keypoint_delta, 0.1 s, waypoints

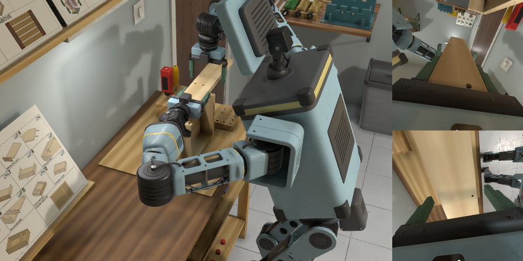R 44 927 1637, -1 100 1, 93 1 -38, 110. L 2 934 1534, 38 1 92, -92 -1 38, 75. Base. Camera 1281, 0 58 81, 100 0 0

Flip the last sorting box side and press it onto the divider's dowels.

R500500499501501499499499497 L500501500509494496491498504 B500500500
